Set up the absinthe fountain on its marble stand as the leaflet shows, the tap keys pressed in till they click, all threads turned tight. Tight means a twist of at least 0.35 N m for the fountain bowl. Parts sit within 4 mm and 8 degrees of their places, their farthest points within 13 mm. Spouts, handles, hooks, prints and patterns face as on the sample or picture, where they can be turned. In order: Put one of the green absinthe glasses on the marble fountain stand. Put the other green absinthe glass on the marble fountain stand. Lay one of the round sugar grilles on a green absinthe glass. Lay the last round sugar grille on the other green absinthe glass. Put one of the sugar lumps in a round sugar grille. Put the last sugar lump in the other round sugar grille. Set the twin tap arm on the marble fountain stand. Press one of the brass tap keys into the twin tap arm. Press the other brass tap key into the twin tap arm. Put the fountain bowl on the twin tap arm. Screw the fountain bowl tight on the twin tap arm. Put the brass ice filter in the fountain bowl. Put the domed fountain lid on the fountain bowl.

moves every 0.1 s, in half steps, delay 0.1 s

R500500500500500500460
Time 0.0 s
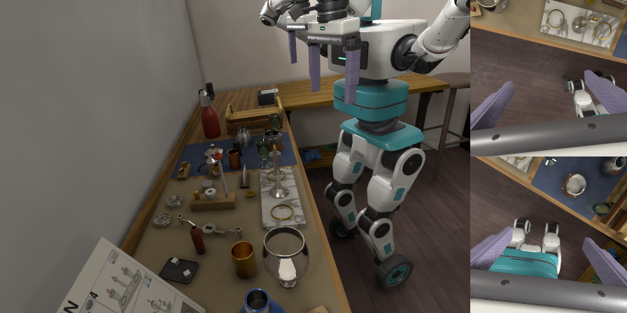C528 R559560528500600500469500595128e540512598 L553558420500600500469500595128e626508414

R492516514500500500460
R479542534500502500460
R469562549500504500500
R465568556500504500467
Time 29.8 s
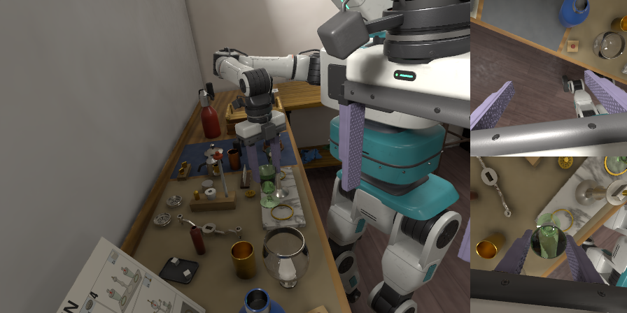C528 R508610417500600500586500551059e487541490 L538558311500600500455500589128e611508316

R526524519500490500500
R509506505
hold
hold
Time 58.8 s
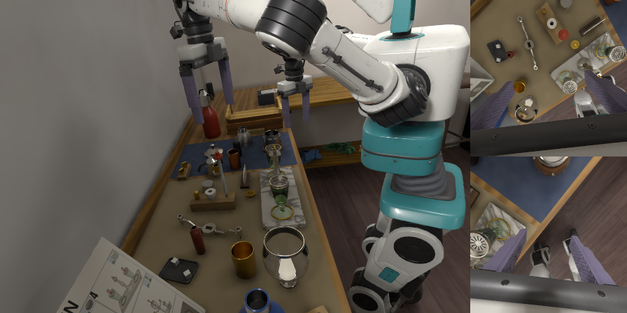C528 R545610504500600500590500544079e600545556 L478558424500600500554500584128e520508364

L497498494500498500500
L492496485501496503500
L489492474500494504500
L485490465500492504500e513496480
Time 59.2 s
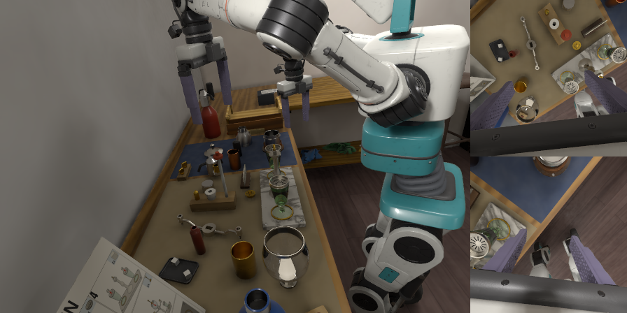C528 R545610504500600500590500544079e600545556 L477558422499600500552500585128e520508363

L480486453502490505500e519496474
L479484443502486508500e521500466
L477486433502484508500e522504460
L477488424501484507500e524506456
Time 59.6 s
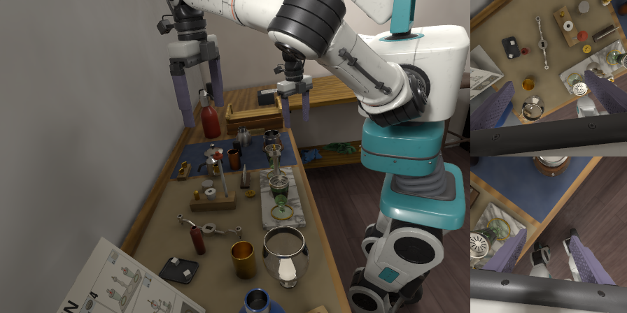C528 R545610504500600500590500544079e600545556 L473555411494600501544502590128e524508356

L478490418501482507500e526510452
L481494413503480506500e528516449
L484500407503480506500e530522448
L486506404504480505500e530528448
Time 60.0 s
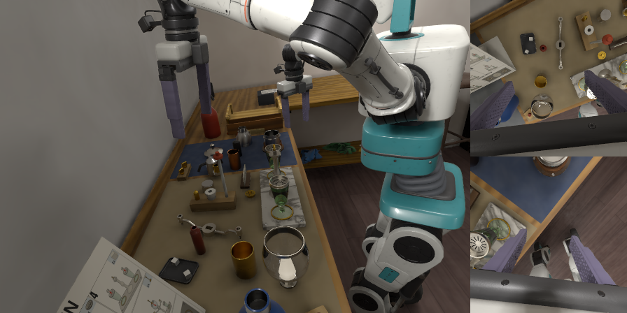C528 R545610504500600500590500544079e600545556 L468553392488599503531501595128e529511346

L491514407505482503500e529534447
L493524412506482501500e525540450
L496534418506484501500e523546453
L496544427507486499500e518552458
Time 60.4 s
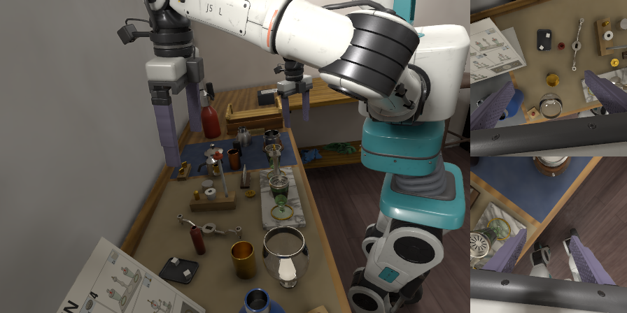C528 R545610504500600500590501544079e600545556 L466557371485599507517496598128e535519334

L498552440508490498500e513556464
L498558453509492496500e507560470
L497562469507494495500e501560478
L494564485507498495500e491558486
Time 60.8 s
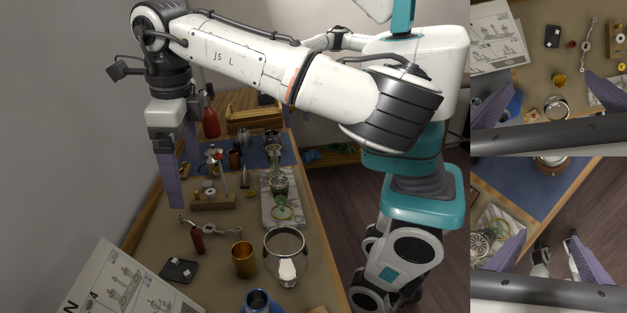C528 R545610504500600500590500544079e600545556 L465569359487598513510488599128e538532325

L493564501506502497500e486562492
L490562515505506496500e482560499
L489556528504510497500e471554507
L486548538501512498500e469550515
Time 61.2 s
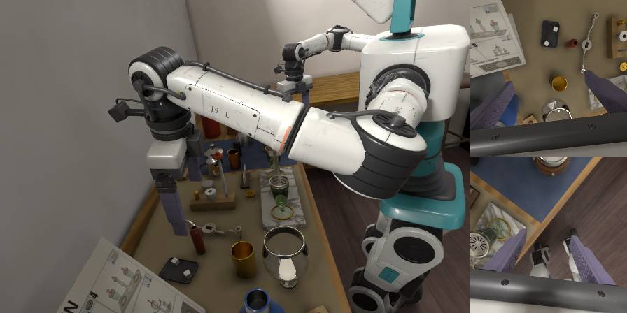C528 R545610504500600500590500544079e600545556 L463583360490598519512482598128e535545323

L483540548500512500500e465542522
L482534554500514500500e463536526
Re501496498 L482522558499516502500e464526528
L481514560497516505500e464518528
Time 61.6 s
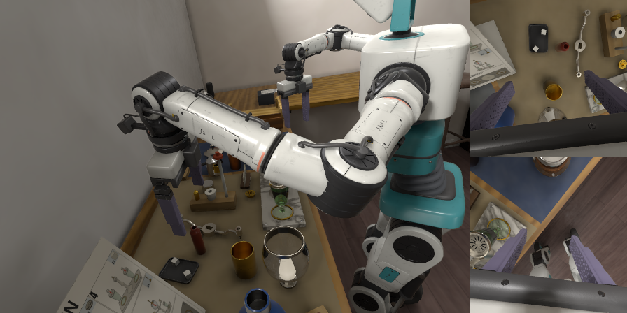C528 R545610504500600500590500544079e600545556 L460592372493598520522482596128e528555328

L480506562496518507500e462514532
L481500560494516506500e464506533
L482494554493514508500e470498529
L485490549493514510500e474494527
